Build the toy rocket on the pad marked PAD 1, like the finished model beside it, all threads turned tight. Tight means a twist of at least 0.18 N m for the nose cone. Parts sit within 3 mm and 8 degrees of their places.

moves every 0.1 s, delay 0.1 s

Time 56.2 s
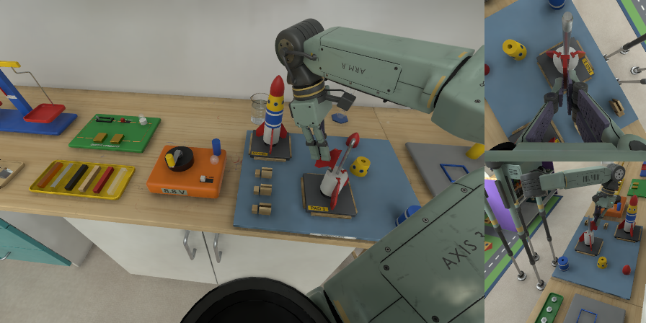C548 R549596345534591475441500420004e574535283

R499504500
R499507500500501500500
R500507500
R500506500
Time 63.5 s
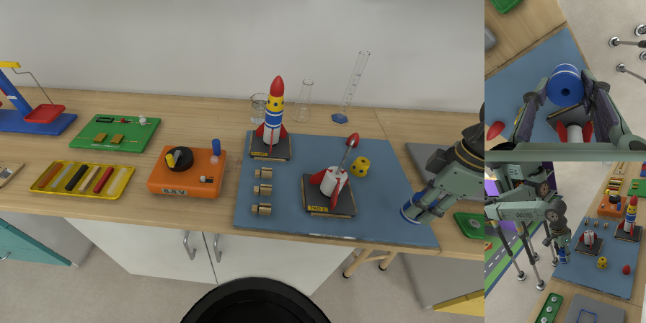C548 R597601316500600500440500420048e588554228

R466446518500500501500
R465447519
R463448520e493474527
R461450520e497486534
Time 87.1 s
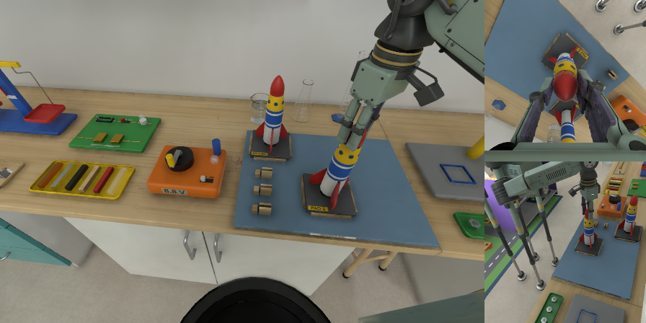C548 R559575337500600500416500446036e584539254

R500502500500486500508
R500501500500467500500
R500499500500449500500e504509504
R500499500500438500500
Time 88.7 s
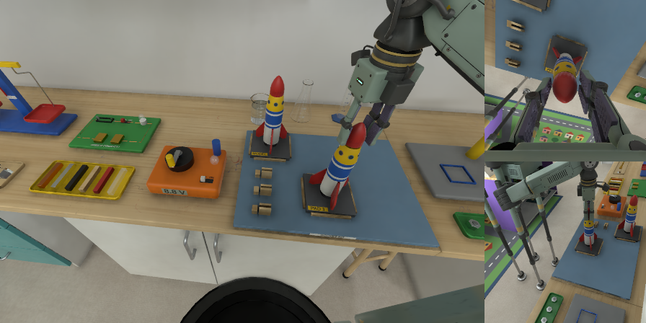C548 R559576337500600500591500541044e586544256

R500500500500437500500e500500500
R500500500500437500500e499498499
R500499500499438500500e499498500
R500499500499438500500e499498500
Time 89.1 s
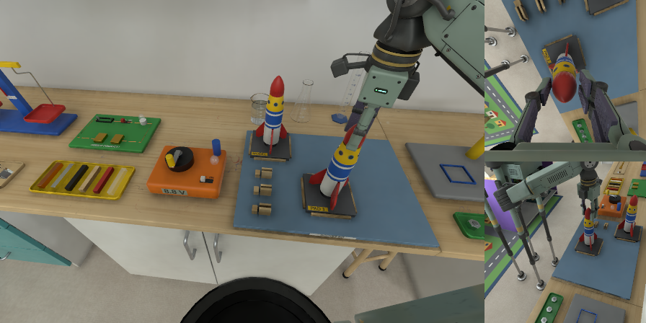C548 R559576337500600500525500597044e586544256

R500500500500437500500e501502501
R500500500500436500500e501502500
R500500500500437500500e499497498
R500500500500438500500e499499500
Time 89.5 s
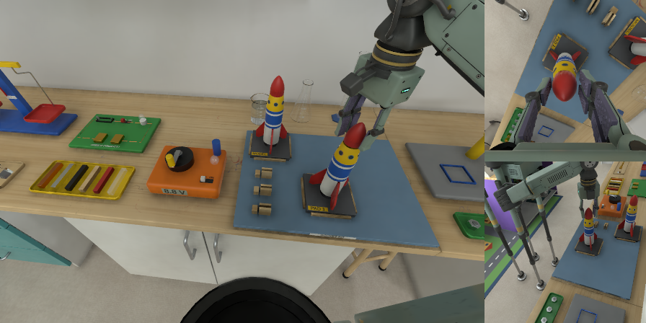C548 R559575337500600500440500580044e586544256

R500500500500438500500e500500500
R500500500500436500500e503509505
R500500500500442500500
R500500500500462500500
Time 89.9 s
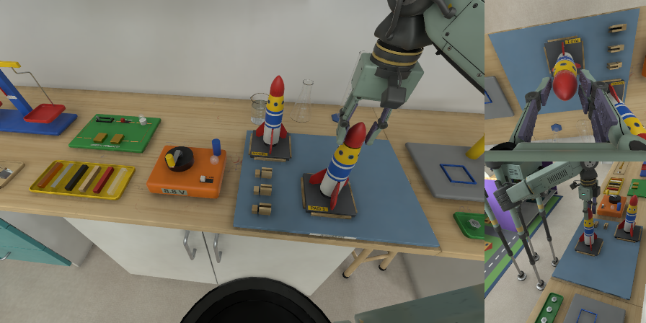C548 R559575337500600500400500505044e587547258

R500500500500485500500
hold
R500500500
R500500500500501500485
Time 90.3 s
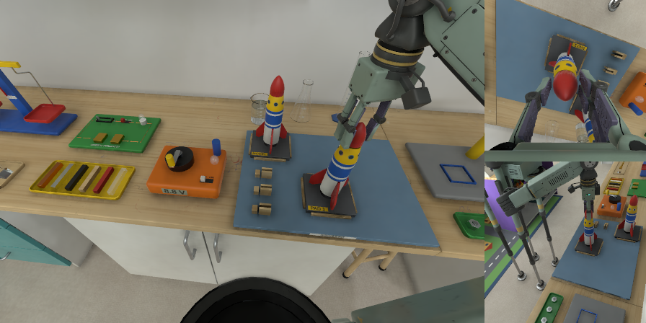C548 R559575337500600500402500482044e588549258

R500500500500505500500
R500500500500514500500
R500500500500533500500e495484493
R500500500500551500500
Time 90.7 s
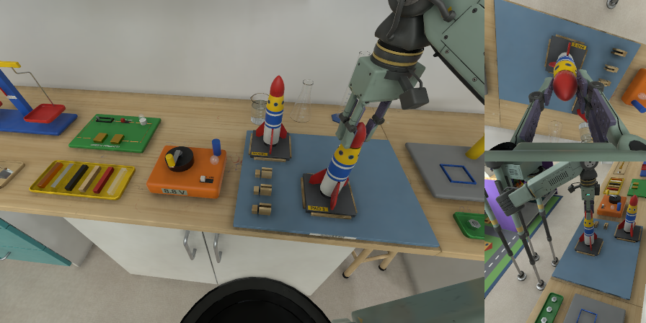C548 R559575337500600500400500495037e587546257

R500500500500561500500
R500500500500564500500e493483493
R500500500500562500500e497493498
R500500500500562500500e499498501
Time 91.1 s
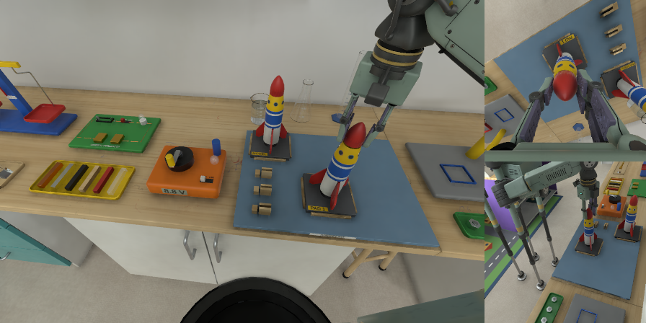C548 R559575337500600500431500572036e584539254

R500500501500563500500e500499501
R500500501500564500500e500500501
R499500501500562500500e500501501
R499500501500562500500e501502501
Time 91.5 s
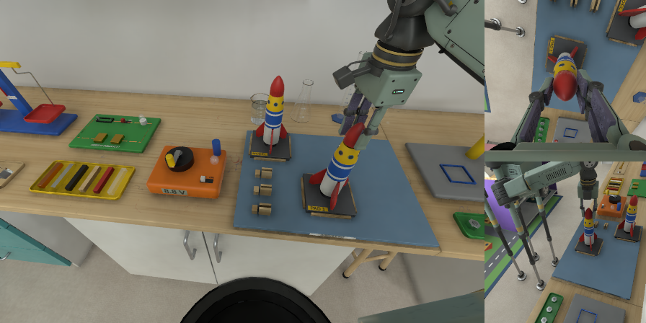C548 R560575337500600500512500599036e584539254

R500500501500564500500e500500501
R500500501500562500500e500500501
R500500501501564500500e500500500
R500500502501564500500e500500500
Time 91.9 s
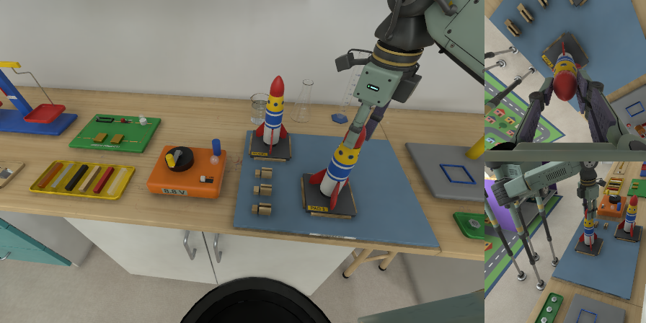C548 R559575337500600500585500553036e585539254

R500500502500563500500e500501501
R500500502500564500500e499499500
R500500501501562499500e500499499
R500500501501562499500e501501500
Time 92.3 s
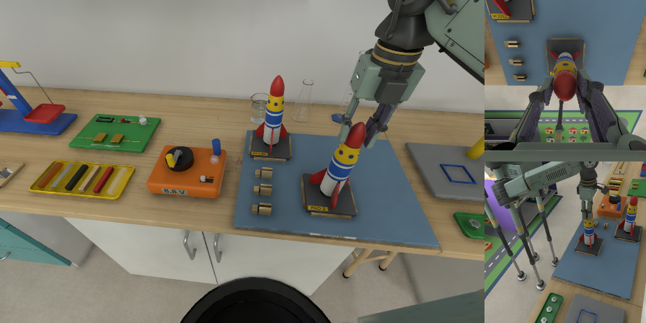C548 R559575337500600499594500466036e584539254

R501500501501563500500e500500500
R501500502500564500500e500500501
R501500501500563499500e500500501
R501500501500563499500e500501501
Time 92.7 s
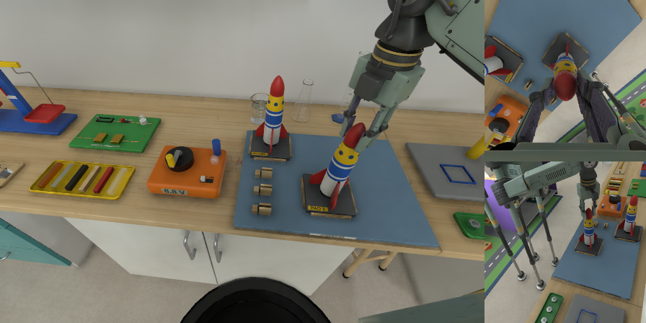C548 R559576337500600500533500406036e585539254

R501500501500564500500e500501501
R501500501500563500500e499498500
R501500501500563500500e499498500
R501500501500559499500e499498499
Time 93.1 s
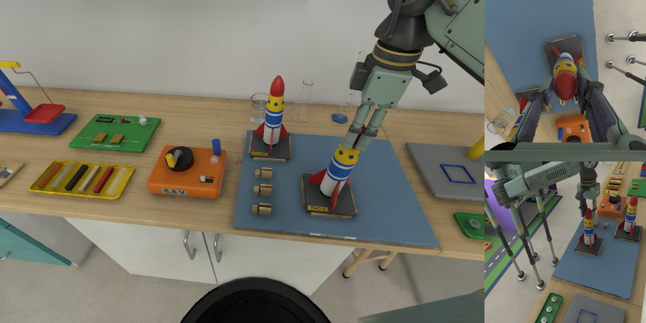C548 R559575337500600500447500415036e584539254

R501500500500539499500
hold
hold
R501500500500500500500
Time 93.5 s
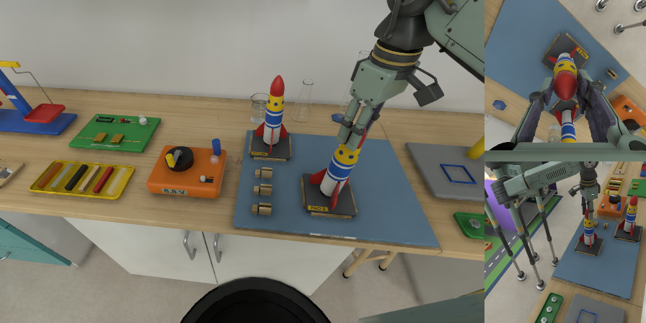C548 R559575337500600500415500447036e584538253

R501500500500499500510
R500500500500494500508
R500500500500486500500
R500500500500467500500
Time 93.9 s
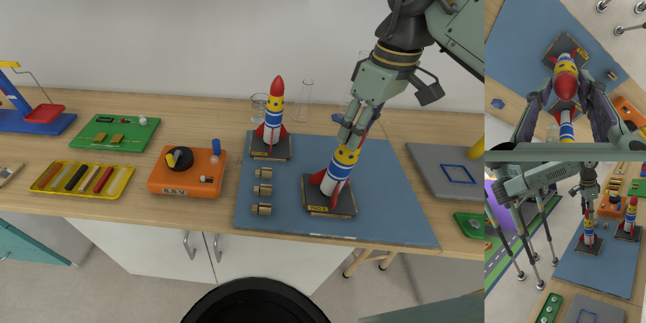C548 R559575337500600500420500440044e584539254

R500500500500449500500
R500500500500440500500e504511506
R500501500500437500500e501502502
R500500500500437500500e501502501
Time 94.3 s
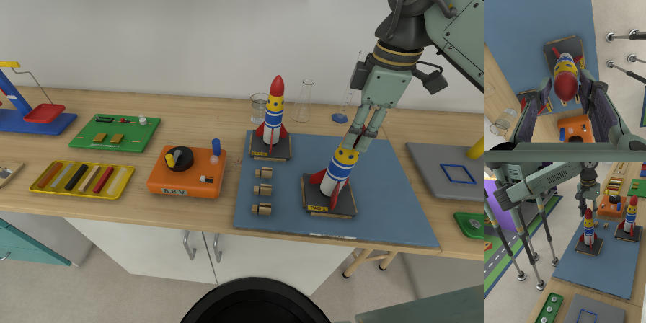C548 R559576337500600500487500401044e586544256

R500500500500438500500e500500500
R500500501500437500500e501503502
R500500500500437500500e500500500
R500500500500437500500e499497498
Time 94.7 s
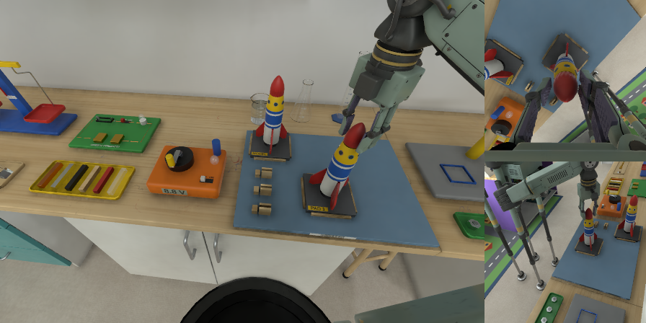C548 R559576337500600500569500427044e586545256

R500500500500437500500e500500499
R500499500500436500500e500500500
R500500500500438500500e501503501
R500500500500438500500e500500500
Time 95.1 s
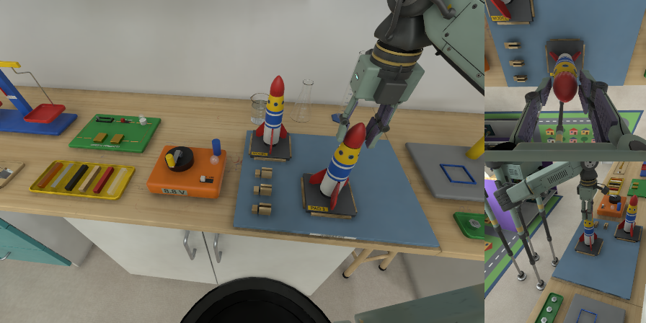C548 R559575337500600500600500507044e586544256

R500500500500437500500e500500500
R500500500500438500500e500500500
R500500500500437500500e499498499
R500500500500436500500e499498500
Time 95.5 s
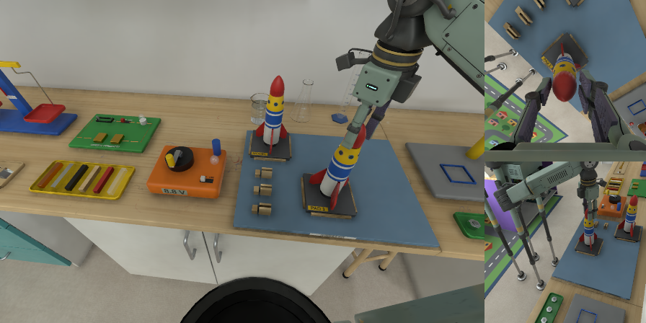C548 R559575337500600500557500582044e586544256

R500500500500436500500e500501501
R500500500500437500500e500500500
R500501500500438500500e500499500
R500500500500437500500e499497500
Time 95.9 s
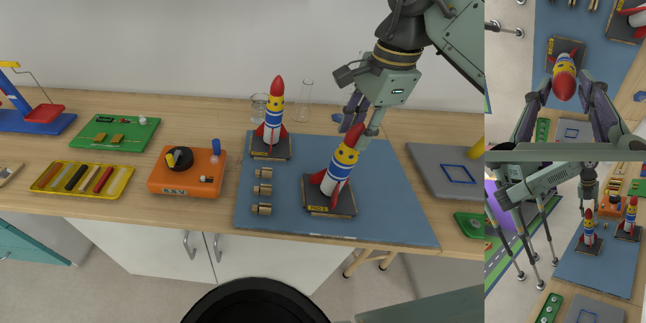C548 R559575337500600500472500596044e586544256

R500500500500436500500e500500500
R500500500500437500500e501503502
R500500500500436500500e500500501
R500500500500437500500e501504503
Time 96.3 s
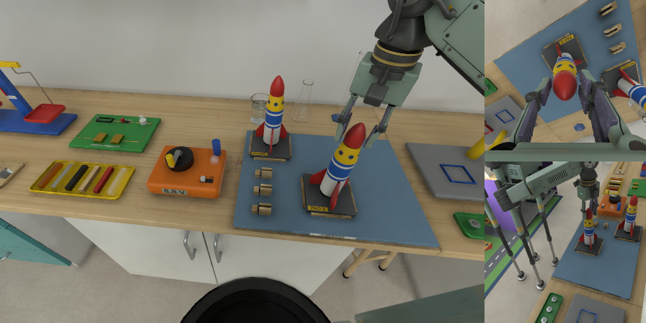C548 R559576337500600500407500538044e586545256

R500500500500441499500
R500500500500463500500
R500500500500485500500
hold
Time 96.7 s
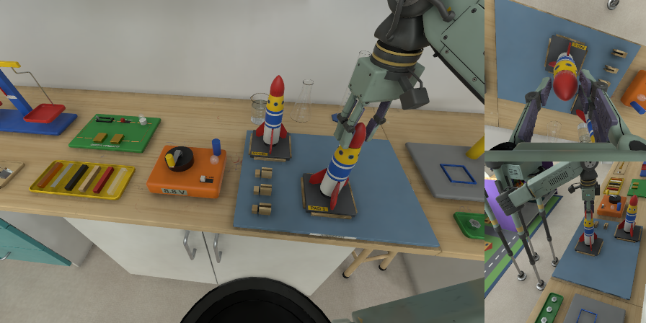C548 R559575337500600500402500482044e588548258

hold
R500501500500506500485
R500501500500514500500
R500500500500533500500
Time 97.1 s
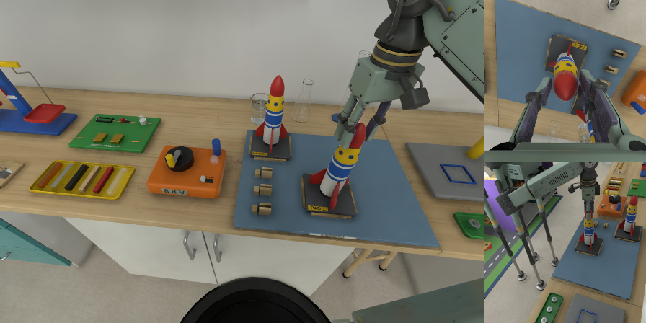C548 R559576337500600500400500491039e587548258

R500499500500551500500e492477490
R500499500500561500500
R500499500500563500500e494484493
R500499500500563500492e499496499
